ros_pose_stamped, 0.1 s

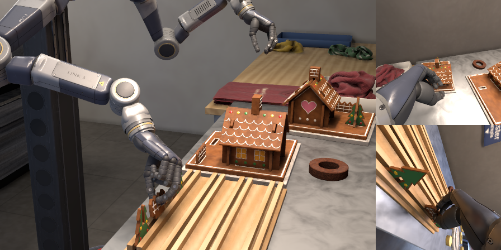R 452 -480 68, 1 -53 -85, 100 0 1, 2, tips 15 38 124, 21 55 123, 4 54 122, -10 40 66, -21 39 59. L 514 281 253, 9 -49 -87, -98 -17 0, 12, tips 15 -33 124, 21 -60 125, 4 -61 125, -12 -61 121, -27 -63 109. Base. Camera 815 -1348 559, -31 89 -33, 95 32 0
right_pose: {position: {x: 0.4519, y: -0.4803, z: 0.0682}, orientation: {x: 0.680, y: 0.679, z: -0.194, w: 0.198}}
right_gripper: {position: 0.0020}
right_thumb: {thumb_x: 0.0154, thumb_y: 0.0376, thumb_z: 0.1238}
right_index: {index_x: 0.0207, index_y: 0.0553, index_z: 0.1230}
right_middle: {middle_x: 0.0037, middle_y: 0.0540, middle_z: 0.1216}
right_ring: {ring_x: -0.0097, ring_y: 0.0402, ring_z: 0.0659}
right_little: {little_x: -0.0213, little_y: 0.0391, little_z: 0.0594}
left_pose: {position: {x: 0.5141, y: 0.2807, z: 0.2525}, orientation: {x: 0.740, y: -0.621, z: 0.200, w: 0.164}}
left_gripper: {position: 0.0124}
left_thumb: {thumb_x: 0.0148, thumb_y: -0.0331, thumb_z: 0.1243}
left_index: {index_x: 0.0209, index_y: -0.0602, index_z: 0.1253}
left_middle: {middle_x: 0.0041, middle_y: -0.0609, middle_z: 0.1248}
left_ring: {ring_x: -0.0122, ring_y: -0.0611, ring_z: 0.1213}
left_little: {little_x: -0.0275, little_y: -0.0630, little_z: 0.1092}
base: {forward: 0.0000, left: 0.0000, turn_left: 0.000}

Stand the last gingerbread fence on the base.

right_pose: {position: {x: 0.4516, y: -0.4797, z: 0.0810}, orientation: {x: 0.680, y: 0.679, z: -0.194, w: 0.197}}
right_gripper: {position: 0.0000}
right_thumb: {thumb_x: 0.0166, thumb_y: 0.0504, thumb_z: 0.1193}
right_index: {index_x: 0.0206, index_y: 0.0498, index_z: 0.1208}
right_middle: {middle_x: 0.0043, middle_y: 0.0481, middle_z: 0.1185}
right_ring: {ring_x: -0.0098, ring_y: 0.0403, ring_z: 0.0652}
right_little: {little_x: -0.0213, little_y: 0.0391, little_z: 0.0588}
left_pose: {position: {x: 0.5140, y: 0.2808, z: 0.2521}, orientation: {x: 0.740, y: -0.621, z: 0.200, w: 0.165}}
left_gripper: {position: 0.0125}
left_thumb: {thumb_x: 0.0147, thumb_y: -0.0330, thumb_z: 0.1244}
left_index: {index_x: 0.0210, index_y: -0.0603, index_z: 0.1253}
left_ring: {ring_x: -0.0125, ring_y: -0.0610, ring_z: 0.1218}
